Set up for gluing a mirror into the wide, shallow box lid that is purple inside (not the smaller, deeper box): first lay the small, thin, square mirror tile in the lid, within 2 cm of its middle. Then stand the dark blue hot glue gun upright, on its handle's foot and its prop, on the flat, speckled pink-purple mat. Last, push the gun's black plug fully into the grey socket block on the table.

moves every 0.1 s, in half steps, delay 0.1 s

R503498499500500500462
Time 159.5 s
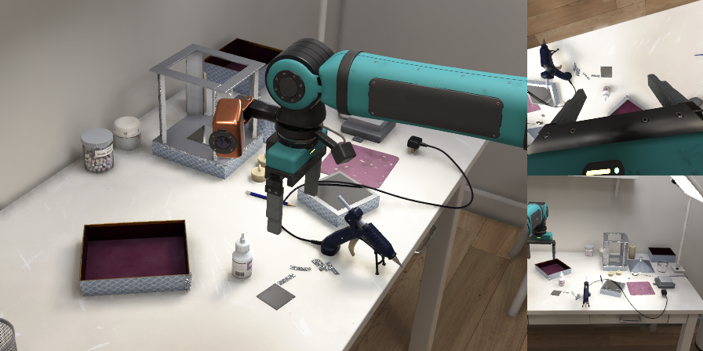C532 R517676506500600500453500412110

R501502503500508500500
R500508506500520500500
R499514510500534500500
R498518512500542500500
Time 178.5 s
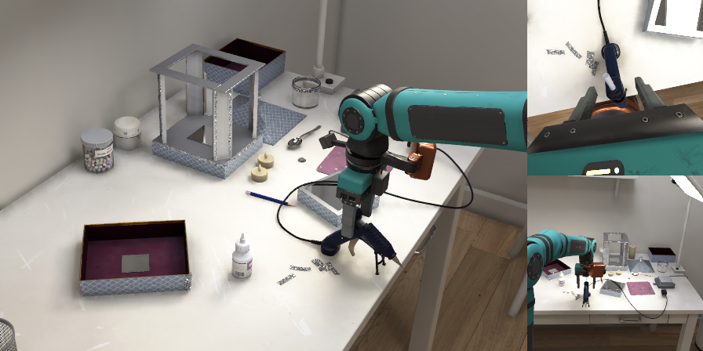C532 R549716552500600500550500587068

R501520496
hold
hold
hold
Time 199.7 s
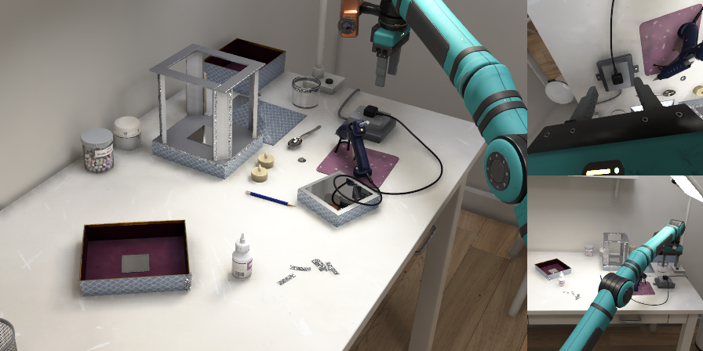C532 R574698674499600500453500412064

R514480490
hold
hold
hold
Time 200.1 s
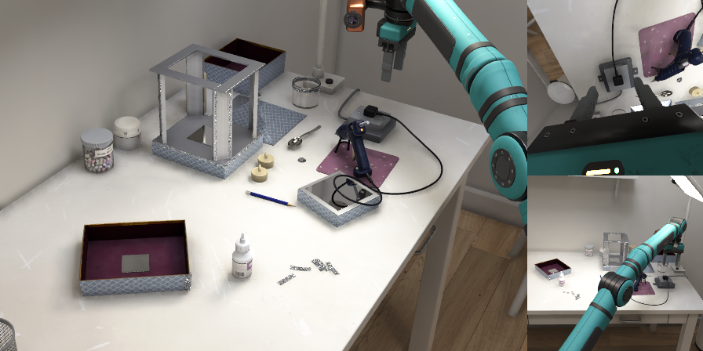C532 R576695673500600500453500412064

hold
hold
hold
hold
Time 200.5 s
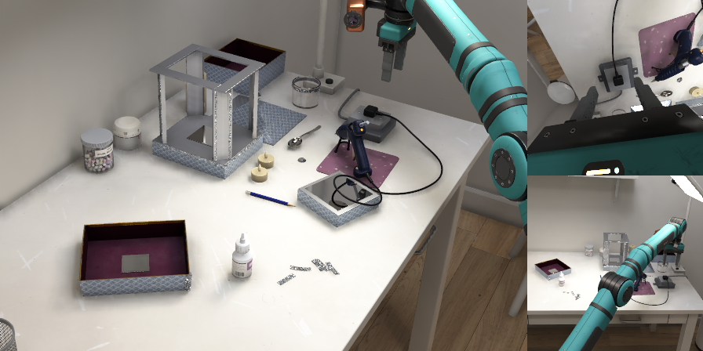C532 R576695673500600500453500412064

hold
hold
hold
hold
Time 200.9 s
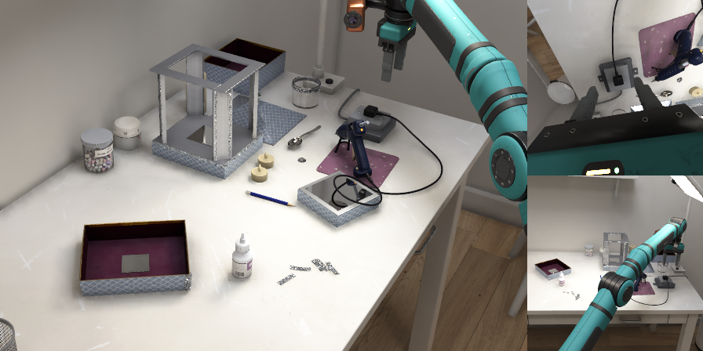C532 R576695673500600500453500412064

done
